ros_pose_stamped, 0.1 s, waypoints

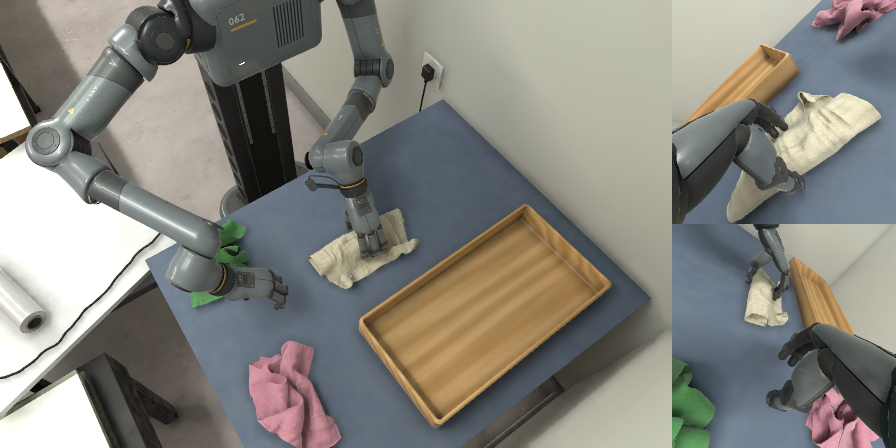R 520 -282 878, 0 1 -100, 44 90 1, 50, tips 17 14 124, 27 80 125, 6 80 124, -16 81 121. L 503 -9 833, 0 0 -100, -100 9 -1, 71, tips 17 -3 124, 28 -91 125, 6 -90 125, -17 -91 121. Base. Camera 984 -365 1938, -43 26 -87, 54 84 -1
right_pose: {position: {x: 0.5198, y: -0.2822, z: 0.8784}, orientation: {x: -0.225, y: -0.974, z: -0.004, w: 0.003}}
right_gripper: {position: 0.0498}
right_thumb: {thumb_x: 0.0170, thumb_y: 0.0135, thumb_z: 0.1237}
right_index: {index_x: 0.0265, index_y: 0.0796, index_z: 0.1247}
right_middle: {middle_x: 0.0056, middle_y: 0.0801, middle_z: 0.1245}
right_ring: {ring_x: -0.0156, ring_y: 0.0806, ring_z: 0.1215}
left_pose: {position: {x: 0.5031, y: -0.0091, z: 0.8328}, orientation: {x: -0.676, y: 0.737, z: -0.003, w: 0.001}}
left_gripper: {position: 0.0712}
left_thumb: {thumb_x: 0.0168, thumb_y: -0.0029, thumb_z: 0.1240}
left_index: {index_x: 0.0276, index_y: -0.0907, index_z: 0.1248}
left_middle: {middle_x: 0.0056, middle_y: -0.0905, middle_z: 0.1249}
left_ring: {ring_x: -0.0165, ring_y: -0.0911, ring_z: 0.1211}
base: {forward: 0.0000, left: 0.0000, turn_left: 0.000}

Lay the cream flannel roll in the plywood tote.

right_pose: {position: {x: 0.5205, y: -0.2814, z: 0.8785}, orientation: {x: -0.228, y: -0.974, z: -0.005, w: 0.004}}
right_gripper: {position: 0.0500}
right_thumb: {thumb_x: 0.0171, thumb_y: 0.0132, thumb_z: 0.1237}
right_index: {index_x: 0.0268, index_y: 0.0802, index_z: 0.1247}
right_middle: {middle_x: 0.0056, middle_y: 0.0799, middle_z: 0.1244}
right_ring: {ring_x: -0.0160, ring_y: 0.0811, ring_z: 0.1214}
left_pose: {position: {x: 0.5033, y: -0.0090, z: 0.8234}, orientation: {x: -0.675, y: 0.737, z: -0.003, w: 0.001}}
left_gripper: {position: 0.0708}
left_thumb: {thumb_x: 0.0169, thumb_y: -0.0031, thumb_z: 0.1240}
left_index: {index_x: 0.0272, index_y: -0.0902, index_z: 0.1248}
left_middle: {middle_x: 0.0056, middle_y: -0.0907, middle_z: 0.1249}
left_ring: {ring_x: -0.0162, ring_y: -0.0906, ring_z: 0.1211}
base: {forward: -0.0002, left: 0.0000, turn_left: 0.000}
